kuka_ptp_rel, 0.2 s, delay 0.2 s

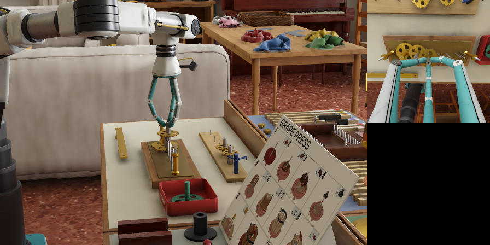R joints 117 56 -115 103 -81 80 -10, 521 -245 137, 0 0 -100, -60 -80 0, 9, tips 0 -12 199, 10 5 199, -9 5 199. Torso joints 254. Camera 84 -1964 616, 26 93 -26, 96 -28 -2

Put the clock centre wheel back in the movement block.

PTP_REL {A1 -1.61, A2 -0.08, A3 -0.31, A4 -0.12, A5 -1.15, A6 -1.47, A7 0.17}
GRIP(0.0)
